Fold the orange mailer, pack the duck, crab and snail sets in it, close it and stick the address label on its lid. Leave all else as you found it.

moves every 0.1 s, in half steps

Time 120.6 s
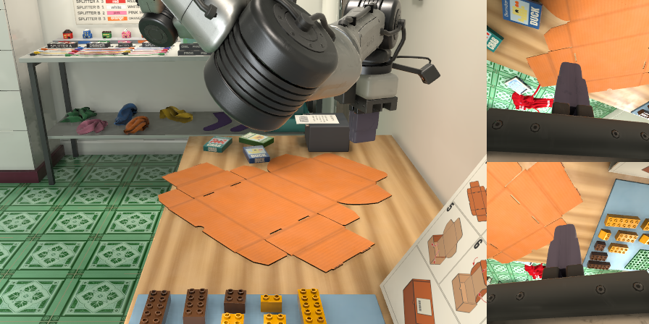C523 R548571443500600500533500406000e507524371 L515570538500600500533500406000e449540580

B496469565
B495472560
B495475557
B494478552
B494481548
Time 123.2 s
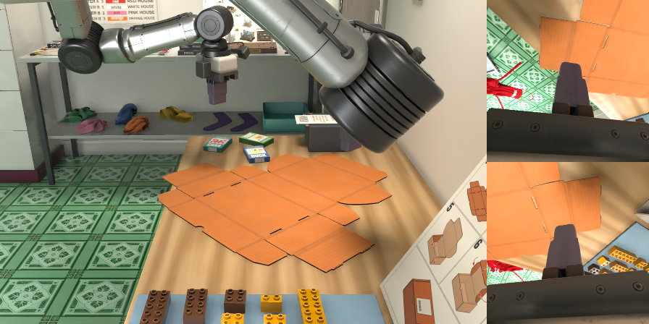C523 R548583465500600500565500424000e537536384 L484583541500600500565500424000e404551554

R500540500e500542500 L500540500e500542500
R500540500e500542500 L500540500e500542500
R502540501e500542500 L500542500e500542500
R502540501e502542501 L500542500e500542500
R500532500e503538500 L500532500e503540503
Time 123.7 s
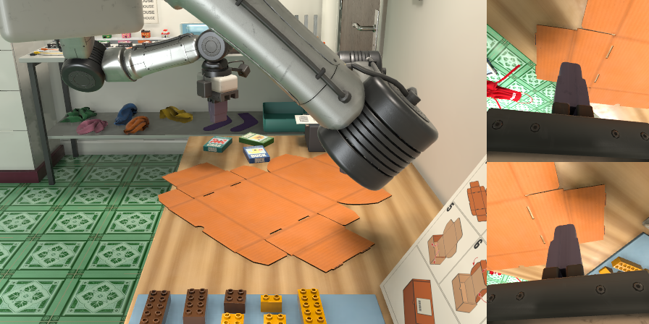C523 R548595465500600500565500424000e537547384 L484595541500600500565500424000e404563554

R498518499e504526498 L500516500e503530503
R500506500 L502504501
hold
hold
hold
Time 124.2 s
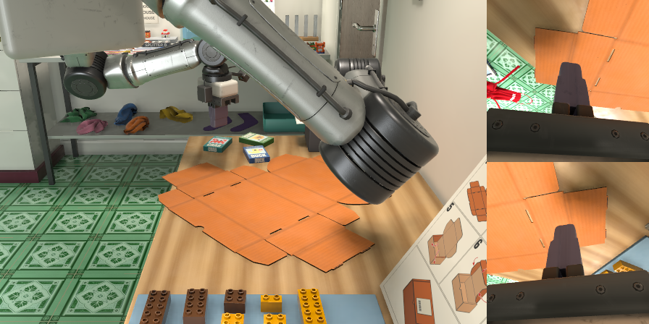C523 R548597465500600500565500424000e538550383 L484597541500600500565500424000e405566554

R502508501 L502510501
R515548510 L514550509
R527592517 L526594516
R532616521 L533614519
R535612521 L532612518
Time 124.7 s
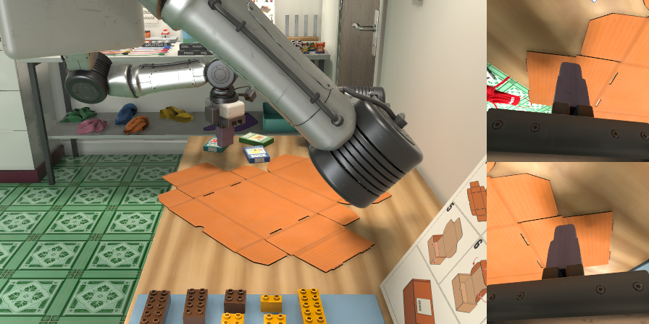C523 R553613468500600500565500424000e535555389 L488613544499600500565500424000e407569551

R523582513 L521582512
R508548506 L507550503
R499526502 L501526498
R500516500 L498516499
R502508501 L500508500
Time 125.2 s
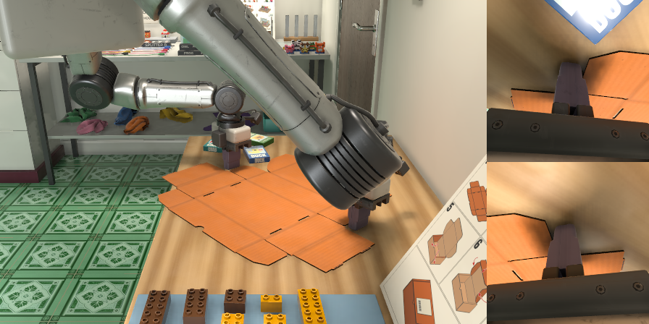C523 R555626469500600500565500424000e532558394 L491626545500600500565500424000e410571548

hold
hold
R499504504 L504504498
R494502508 L507504495
R491502511 L510504490
R490502512 L512502489
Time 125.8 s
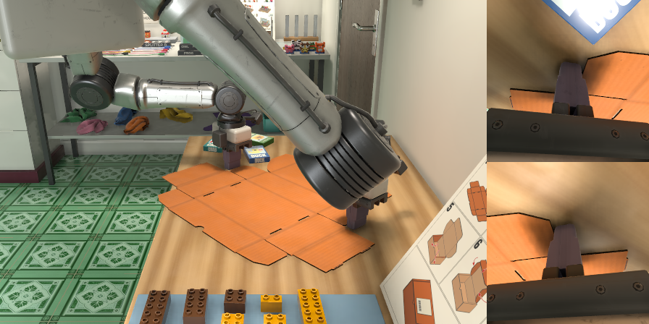C523 R554626471500600500565500424000e532558395 L491626545500600500565501424000e411571547

R495496506 L509498489
R497490503 L503490493
R496480505 L503480493
R494472508 L506472492
R491466511 L510466490
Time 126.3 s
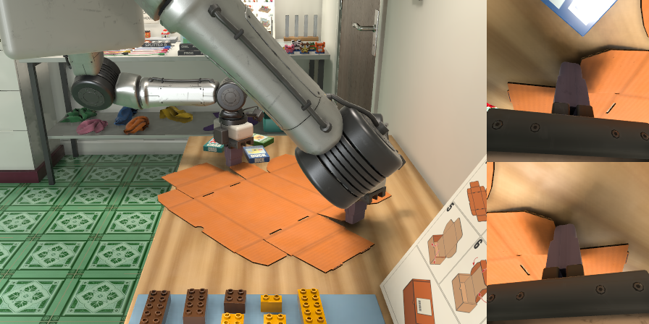C523 R554623471500600500565499424000e532558395 L492623543499600501565501424000e411571547

R487462516 L514462486
R482458522 L519460480
R476458530e509492515 L525460472
R471464536e507494523 L531464466
R467472540 L536472459
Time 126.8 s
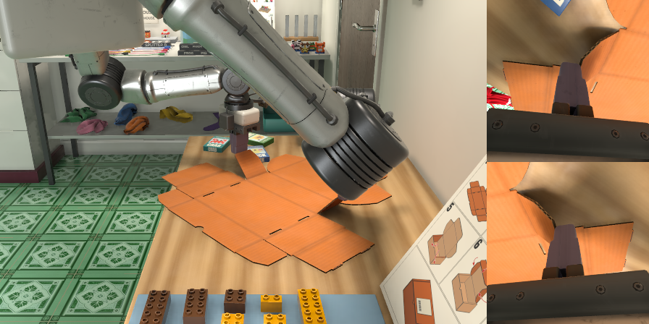C523 R550612476500600499565499424000e534556397 L497612538499600500565501424000e416571547

R463484542 L537482458
R460492543 L534488458
R459502544 L531496461
R460512543 L531506461
R464524538 L533514462
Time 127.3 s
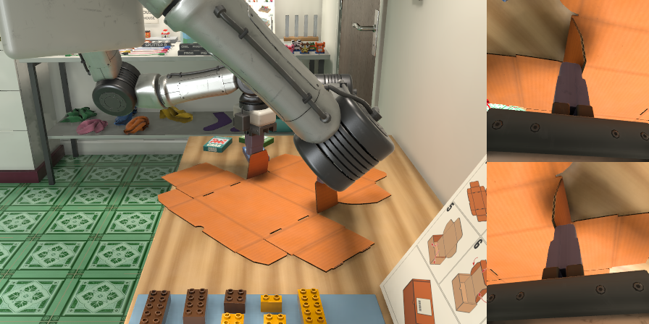C523 R541609486500600500565500424000e532557406 L505610529500600500565500424000e426573541

R469532534 L533524462
R475546528 L528538466
R477558522 L524552470
R483558515 L515554479
R491548508 L509544486
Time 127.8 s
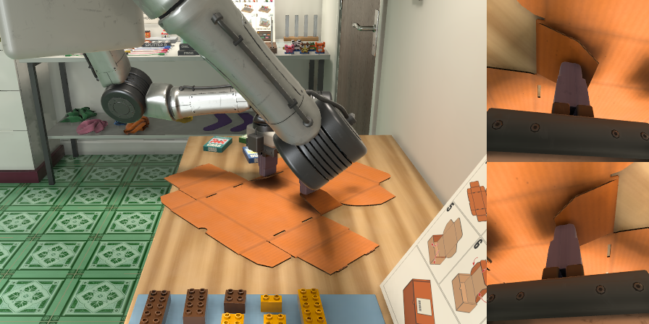C523 R533620495500600500565500424000e526561415 L513621519500600500565500424000e433575533

R497528503 L503526497
R500506500 L500506500
R503486497 L497482503
R506464492 L494462508e495494519
R517446483e529482477 L485446519
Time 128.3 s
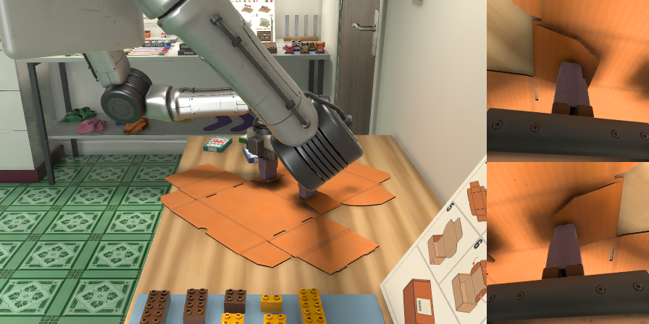C523 R534620495500600500565500424000e526561414 L512620519500600500565500424000e432575534

R525442472 L478442531
R534442461 L469442539
R537448451 L458448543
R535470428 L432472545
R523498405 L407498538
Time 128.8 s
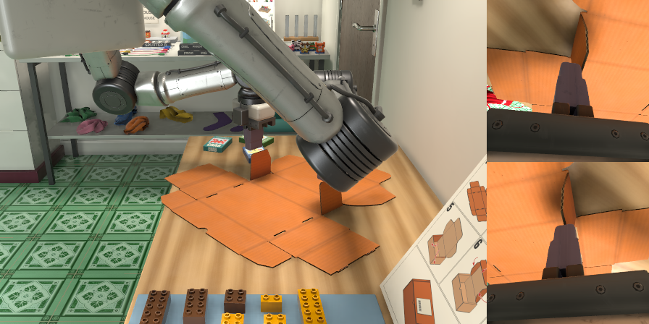C523 R542606483500600501565500424000e533556401 L502606530501600500565500424000e422572543

R489520396 L394520507
R455532399 L395530471
R440536405 L398536454
R438534408e474502412 L401536451
R437534413e473498416 L402536449
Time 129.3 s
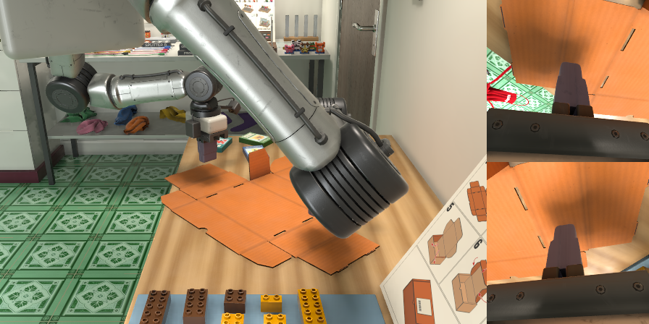C523 R532613457500600500565500424000e528558376 L475614524500600500565500424000e396572543

R435538411e467496420 L402536449
R435542411 L404542448
R441544421 L411542454
R465528451 L446528472
R488510483
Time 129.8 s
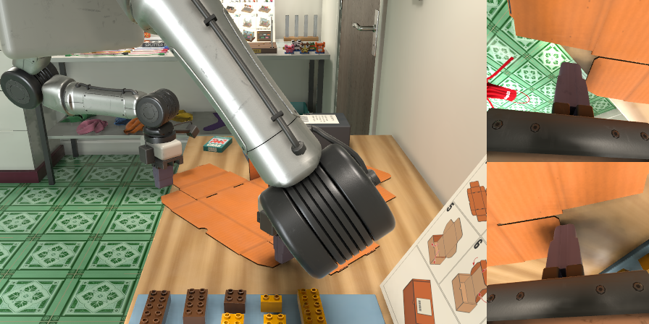C523 R517623437500600500565500424000e520557358 L453623512500600500565500424000e376567538

L505500504
hold
R500502500 L500502497
R508512496 L511512493
R519518495 L522520492
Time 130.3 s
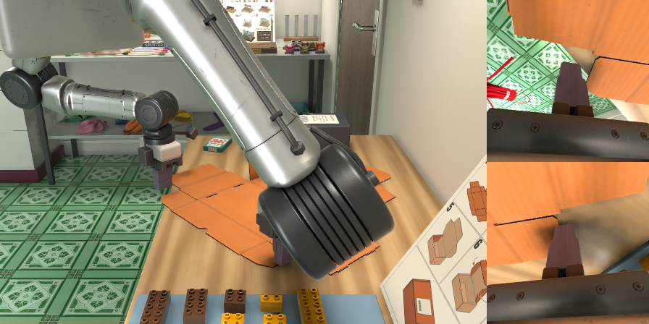C523 R517624436500600500565500424000e520557357 L453624512500600500565500424000e376568537

R515514497 L520516491
R500508503 L510508490
R491504508 L506504489
R491502508 L507502488
R493496505 L507498488
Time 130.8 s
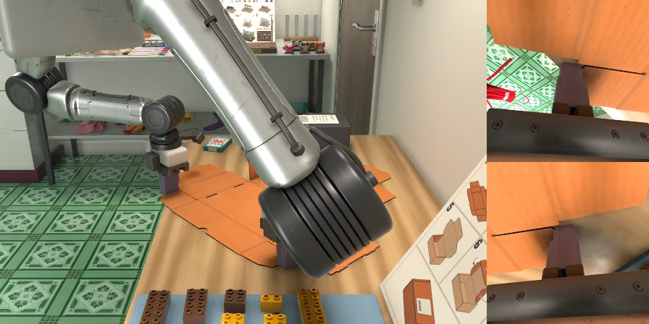C523 R519626437500600500565500424000e520557358 L456626510500600500565501424000e379570535

R496490502 L503490493
R496480505 L504480495
R494474508 L505472494
R491466511 L510468490e509502505
R489462514 L511462486
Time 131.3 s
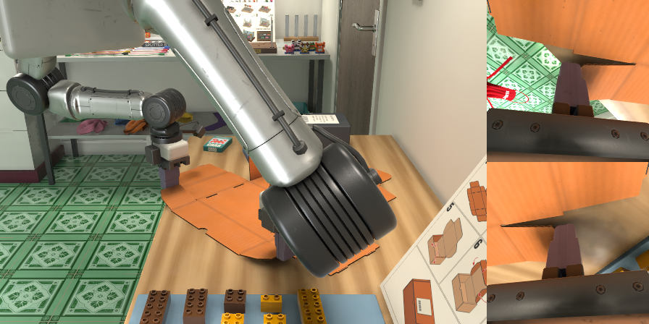C523 R518621437500600499565499424000e521557358 L457621509499600501565501424000e380570536

R482460522 L518460478
R476460530 L524460470
R471464536 L531464466
R467472540 L534472461
R463482542 L536484459
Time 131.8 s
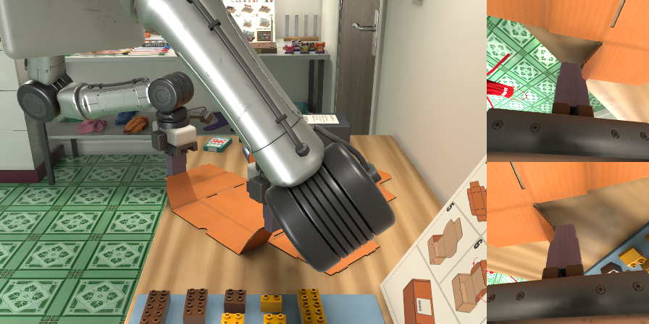C523 R513611443500600500565500424000e521559364 L462611503500600500565501424000e388575532

R463488542e498522544 L534488458
R463496542 L534496458
R467504540 L536504459
R467516540 L534514461
R468526536 L532524464
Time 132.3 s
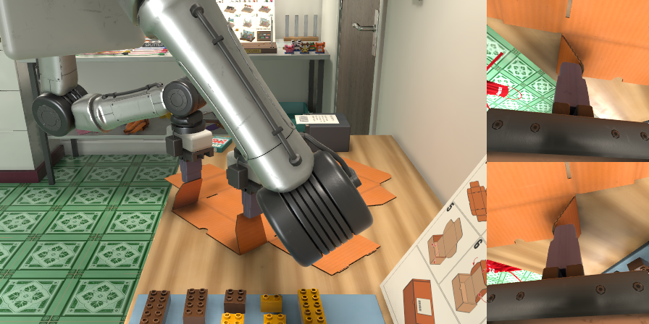C523 R503611455500600500565500424000e519565375 L472611491500600500565500424000e398580523

R471540533 L526540467
R476550527 L523552472
R483552517 L515554481
R490544510 L509544489e507500498
R496526505 L504526495
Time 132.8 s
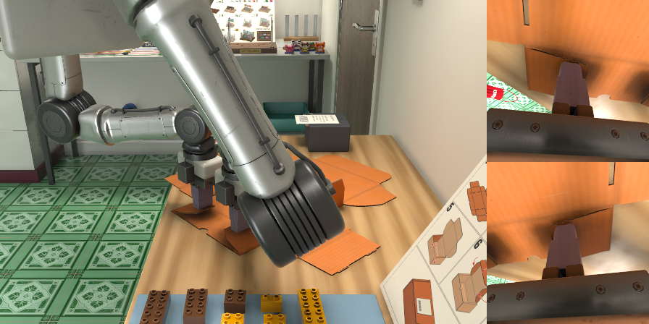C523 R498623461500600500565500424000e513570382 L477623485500600500565500424000e403581518

R499506502 L500506500
R501484498 L497484503
R505464494 L494464508
R517446483 L485448519
R528440471 L476442530
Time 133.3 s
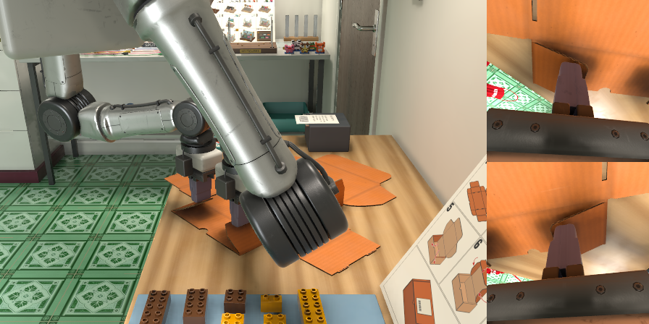C523 R498618461500600500565500424000e515569380 L477619486500600500565500424000e402581519

R534442461e536468462 L466442539
R537446461498494499540e537464463 L463446539501500498528
R539460483499466492540 L471466526510500488500
R537476512499434486540 L483490505522500476500
R535484526498418480540 L489500494527500470500
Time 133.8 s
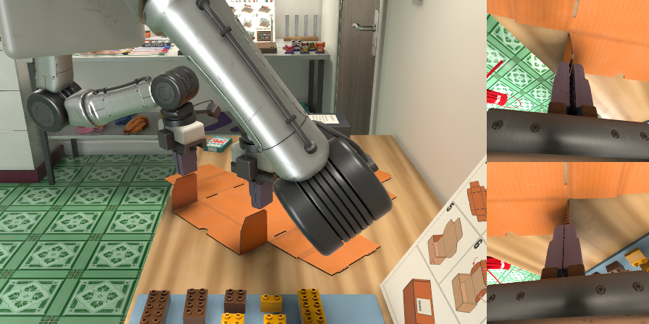C523 R508605455505600501581496442004e525560375 L469606494509599507565500424008e393578526

R537486527498416480540 L491500492527500470500
R537484527498416480540 L491500492527500470500
R539484529498416480540 L489500491527500470500
R536484529498416480540e548454521 L489498491525500469500e470490502
R534484531498416480540e547450518 L488498493526500467500e472490503
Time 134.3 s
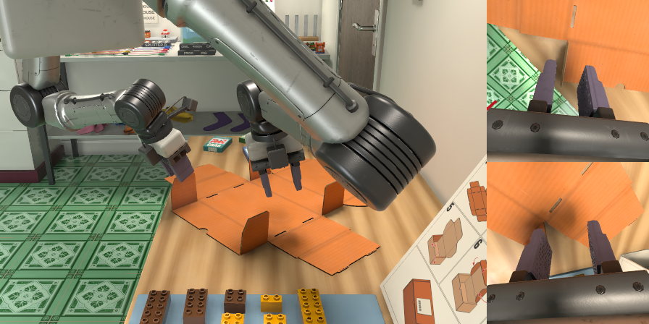C523 R518601462521597509596478515049e538550382 L466606492536588530565500424028e384576526

R534482531498416480535 L489498494528500469500e473492499
R531484528499422482500 L491496492525500472500e477494494
R520490516500450487500 L493498492515500481500
hold
hold
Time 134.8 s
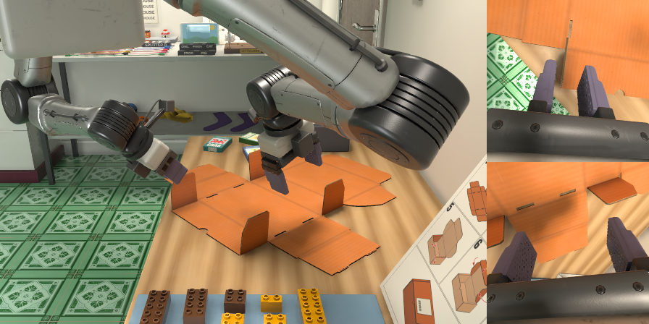C523 R524598467525594521572467562084e545541384 L464606490552573544565500424028e380574525

hold
hold
hold
R498500496 L498522499
R497500495 L495544496
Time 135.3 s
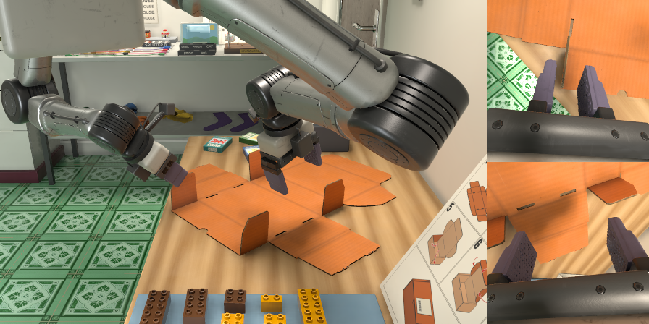C523 R524598467525594521572467561084e545541384 L464607490552573544565500424028e380574525

R497500495 L497546495
L500532497500500500472
L500516500
hold
hold
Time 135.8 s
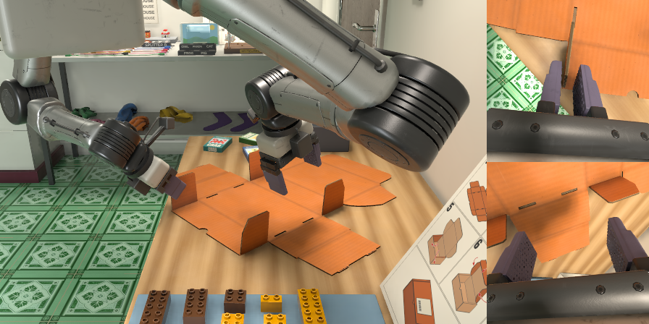C523 R524598467525594521572467561084e545541383 L464615490552573544565500424013e379574524

hold
hold
L502500501499500502500
L503496503494500508500
L508492506487500516500e514502511
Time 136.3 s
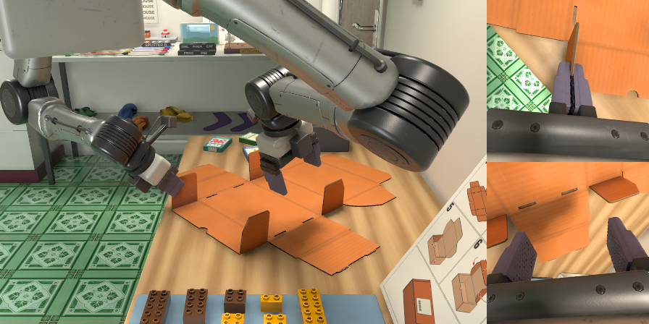C523 R524598467525594521572467561084e545541383 L464614490549576542565500424002e380574524

L512488510477500525500e526506516
L519484515468500536500e536508516
L522484520462500544500e547510515
L528484523458500548500
L530488524454500553500
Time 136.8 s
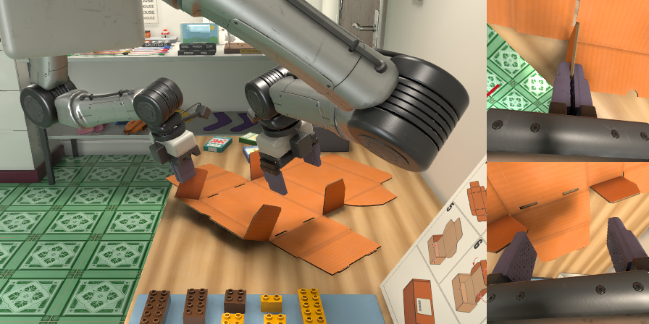C523 R524598467525594521572467561084e545541383 L469610494522596518565500424002e390576528

R500502500 L531492528452500556500
R501506498 L531498528453500555500e583512506
R498512499 L533504526453500555500e590500529
R500514500 L531510525454500553500e592486552
R500514500 L530514527457500550500e586476559
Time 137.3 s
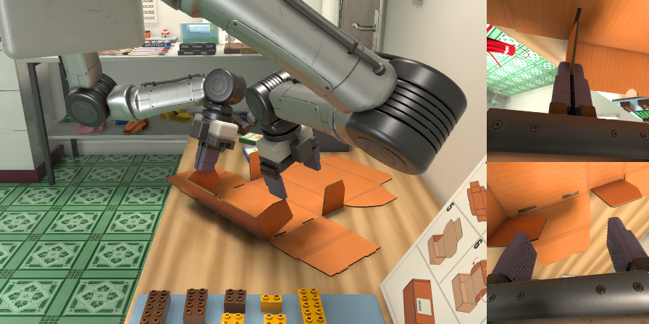C523 R524600467525594521572467561084e544542383 L478609501468591472564499424002e412577534

R500516500 L527518524462500544500e577474552
R498520499 L522518520469500539500e567474541
R500522500 L516516515476500530500e552478532
R500522497 L511514512484498520512e535482523
R498514499 L505510507492498509500e520490514
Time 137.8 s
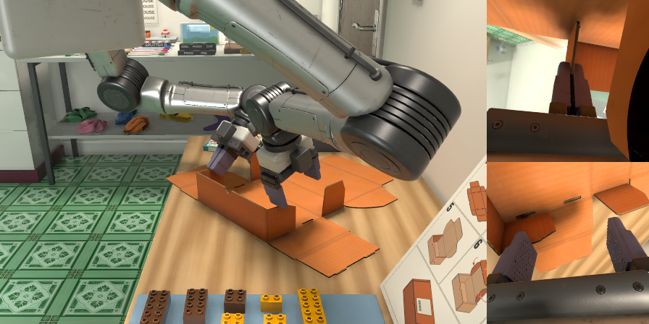C523 R524605467525594521572467561083e543544383 L482612505444568452565500424002e428571543

L500506503499500502500
L498504499
hold
L500500500
L505496507500500500514
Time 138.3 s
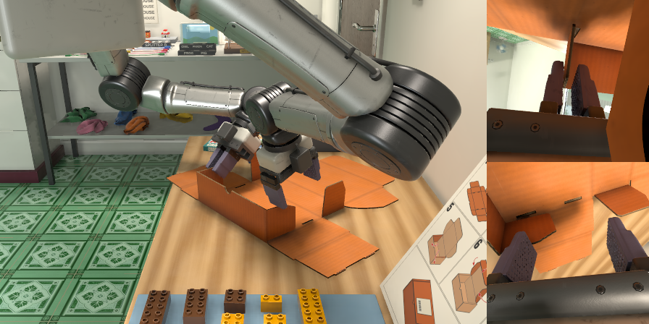C523 R524605467525595521572468561083e543544384 L483612505444568452565500424014e429571544

L533478529501500498500e534470538
L566462556503500497500e567438570
L589468580e592420574
L596486585503500497500e601416553
L597498584e604420528
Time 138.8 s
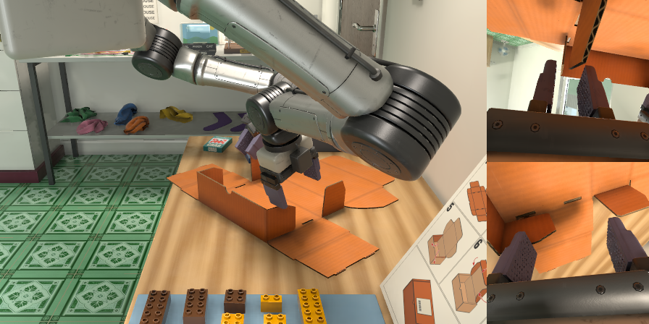C523 R524605467525595521572468561083e543544384 L500607520445570454564500424028e447556557

L591498579e595438500
L558498552
L519500518501500498500
hold
hold
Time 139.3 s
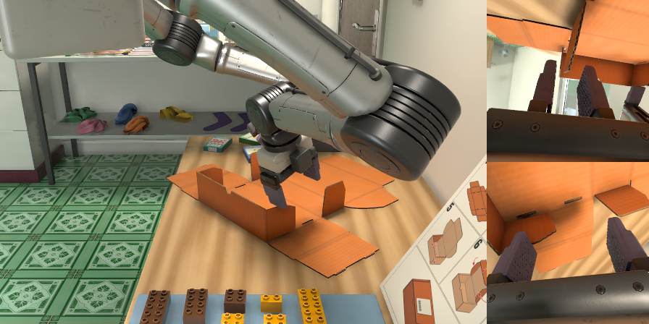C523 R524605467525595521572468561083e543544384 L512607531446570454565499424028e460548557

hold
hold
L498500499
L503510497
L506530492500504500500
L506540492500506500500
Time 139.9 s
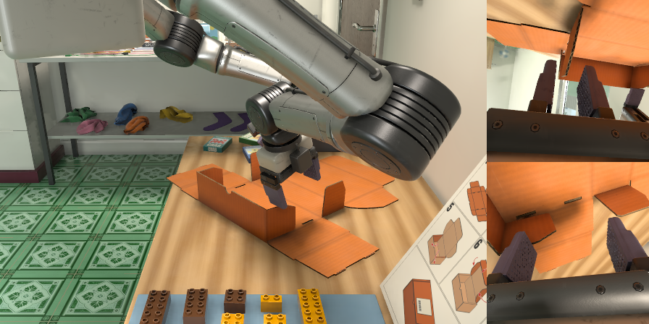C523 R524605467525595521572468562083e543544384 L513608531446571454564499424028e462548555

L502536494
L500524500502500501472
hold
hold
hold
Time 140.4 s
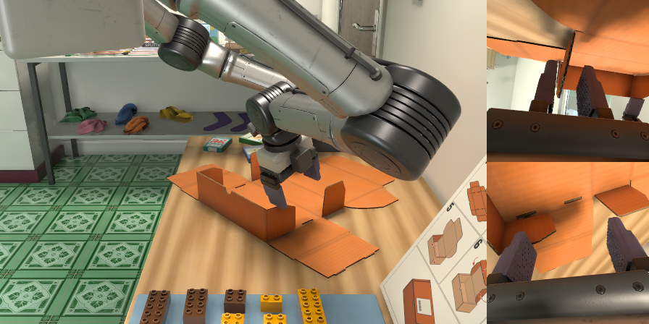C523 R524605467525595521572468561083e543544384 L514615530445570455563500422026e464549551

hold
hold
hold
hold
L498498499504500495500
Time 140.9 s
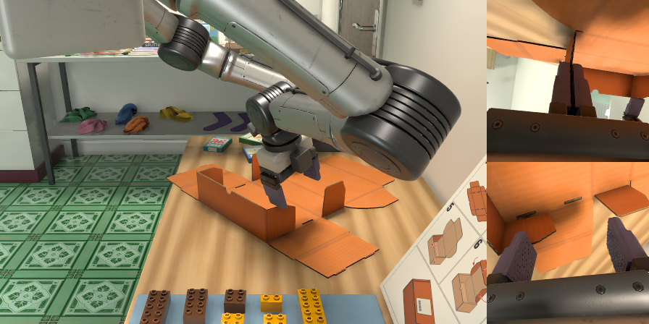C523 R524605467525595521572468561083e543544384 L513615530445570456563500422002e464549551

L495494496510500488500
L491490492518500478500
L484486487525500469500
L479484485533500460500
L472484480537500451500
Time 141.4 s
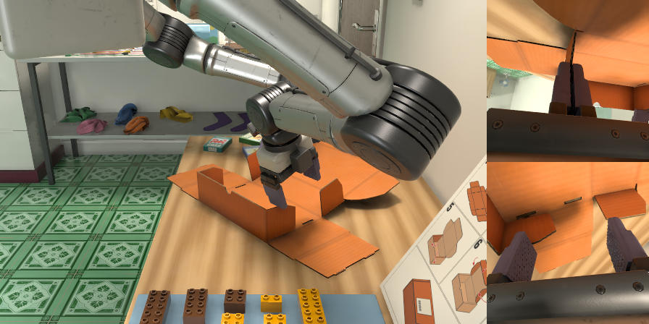C523 R524605467525595521572468562083e543544384 L511611528462588471562501422002e452550561

L469486478540500447500
L467490474543500447500
L466496472544500446500
L464502471543500444500e448512507
L464508471541502446500e454520496
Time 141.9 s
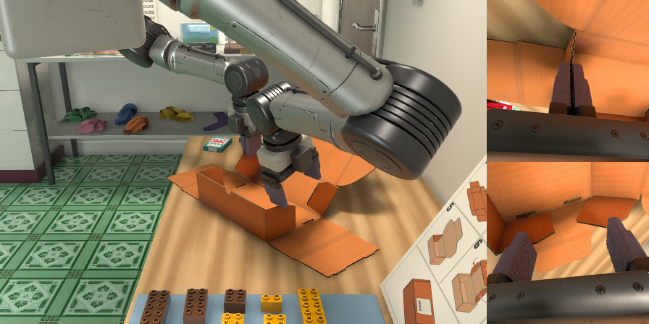C523 R524604467525595521572468562083e543543384 L503608521511599510563501422002e435551568

L466514472542502449500e460532483
R498510499497502503500 L467518474539500452500e463538475
R500514497491506511500 L472520477534500458500
R502518501484506520500 L477518481526500467500
R503524503477504528500 L483516486519502477500
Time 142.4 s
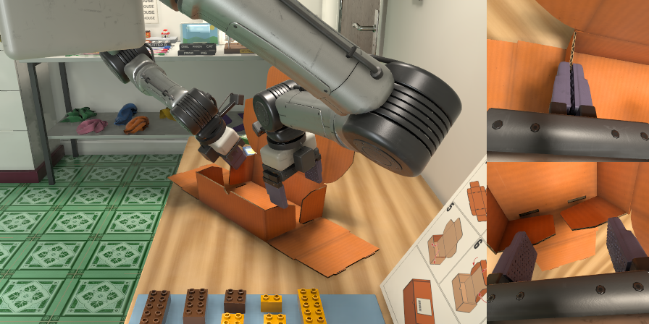C523 R525606467517598513576478562083e544543386 L496611516550576541563500423002e426559562

R502526504479502529500 L488512490511502486500
R502528501484500523500 L492510494506502492500
R498524499489500514500 L495508496501500498514
hold
R495516496
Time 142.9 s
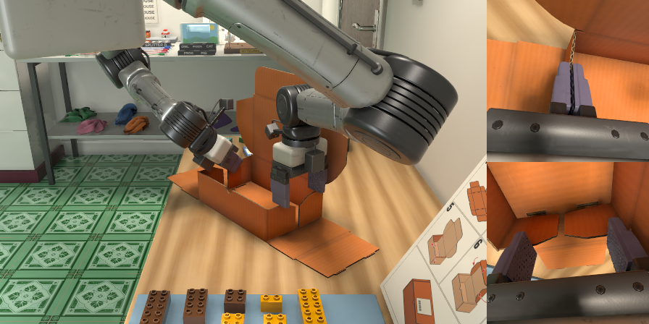C523 R526609468501600500578499563084e545543391 L494612515556569546563500422002e424561560

hold
hold
L497500500500500500500
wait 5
L496500499
hold
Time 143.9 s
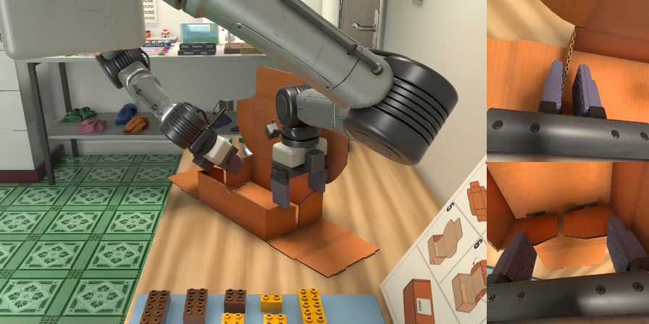C523 R526609468501600501578499563084e545543391 L494613514556570545563500422016e424562560

hold
hold
L482472493482500522500e503482518
L466448491466502542484e503466538
L454462512458502551500e487454551
L443496539457500553500e466446558
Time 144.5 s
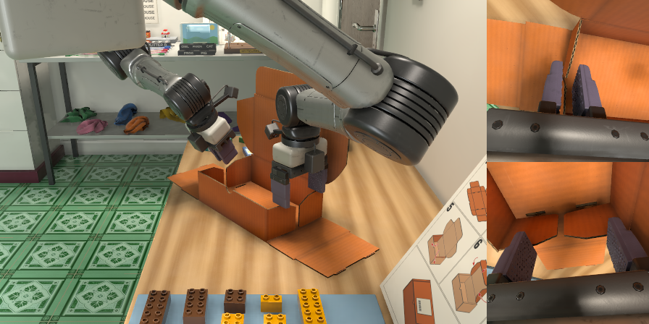C523 R526609468501600501578498563084e545543391 L490606513541585533562500422016e424556566

L432518561458500551500e451438561
L426530572461500548500e445436556
L425544576470500537500
L429554579480500525500
L430562577
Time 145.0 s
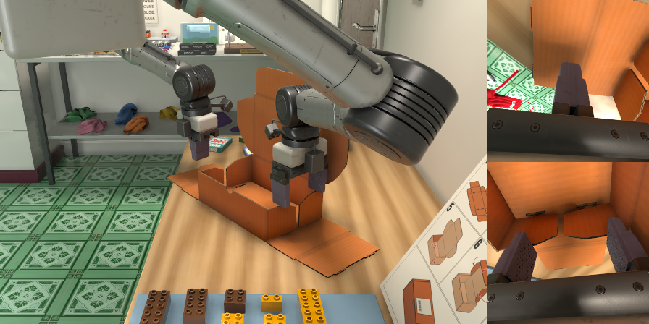C523 R526609468501600501578498563084e545543391 L473613531503600502562500421000e409541579

L436558572
L458538546
hold
hold
L498500499
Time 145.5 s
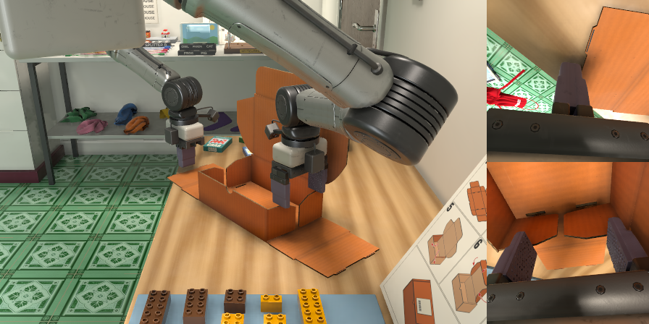C523 R526609468501600501578498563083e545543391 L463623543500600500562500421000e401538580

L497502500
L501512498
L504520498
L507518495
L503510493
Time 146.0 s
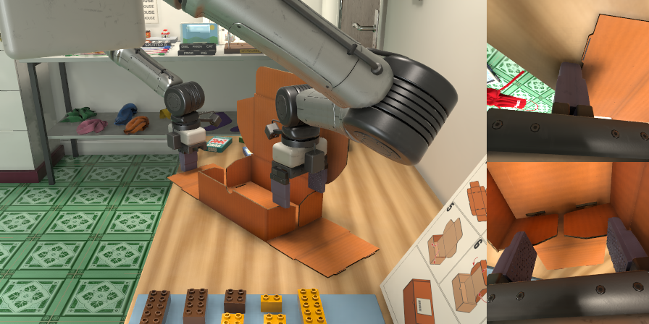C523 R526609468501600501578498563083e545543391 L464626542500600500562500421000e403540579

L503504493
L505502491
L505498491
L502490494
L502480494
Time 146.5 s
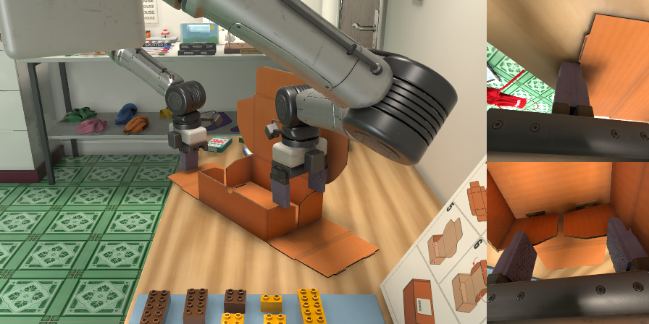C523 R526609468501600501578498563083e545543391 L464625542500600501562501422000e403540579

L503474493498500499500
L507468488494500495500
L512462482489500491538e496480512
L517458473486500489500e498480512
L523460465484500487500
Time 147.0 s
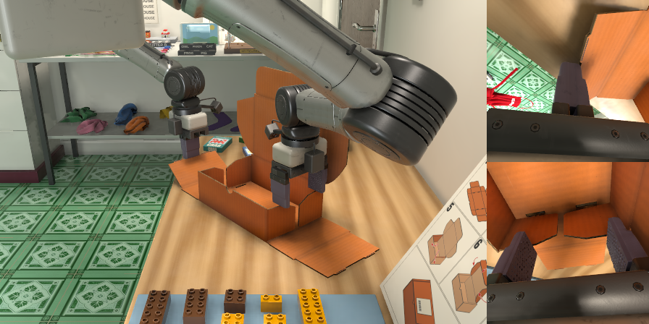C523 R526609468502600501578498563084e545543391 L467615539505600494562493422002e402536582

L526468462483500486500
L530480457483502486500
L527492460483502486500
R496516492497500503500 L521498468484500487500
L518506471485500490500
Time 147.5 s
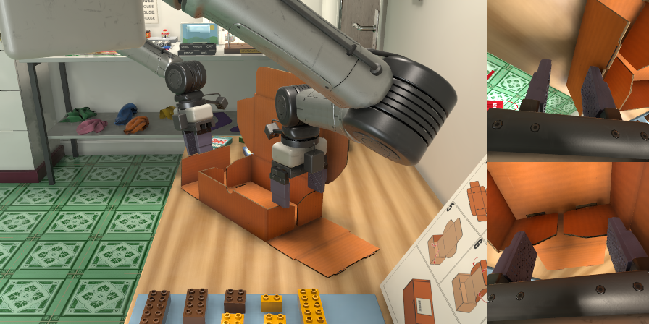C523 R526609469501600501578498563084e545543391 L473611531516597480560474424038e402536582

L518514471488500493500
L511522483494500495500
L501530496
L491536505503500503500
L488538508508500506500
